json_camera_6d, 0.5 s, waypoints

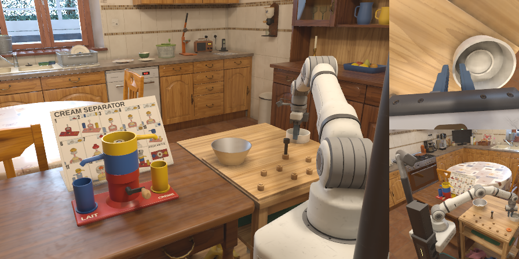R 466 30 1472, 2 94 33, 47 -30 83, 19. Base. Camera 582, -3 -94 -33
{"arm": {"position": [0.466, 0.030, 1.472], "rotation": [-0.883, -0.138, 0.448, 0.469, -0.300, 0.831], "gripper": 0.019}, "base": [0.000, 0.000, 0.000]}

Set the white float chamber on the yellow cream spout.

{"arm": {"position": [0.466, 0.034, 1.475], "rotation": [-0.883, -0.138, 0.448, 0.469, -0.301, 0.831], "gripper": 0.000}, "base": [0.000, 0.000, 0.000]}
